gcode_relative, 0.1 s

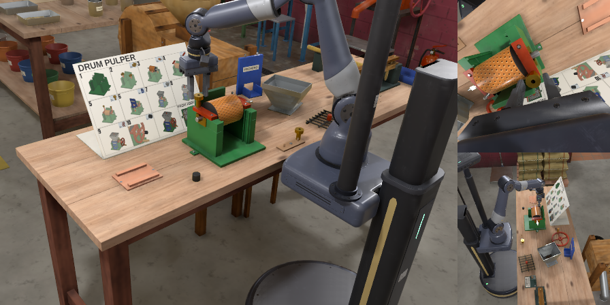R 454 256 189, 0 -1 -100, 20 98 -1, 39. Base. Camera -574 1117 775, 61 -60 -51, -68 -74 6

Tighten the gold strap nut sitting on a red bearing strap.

G91 G1 X-0.1 Y-0.1 Z0.4
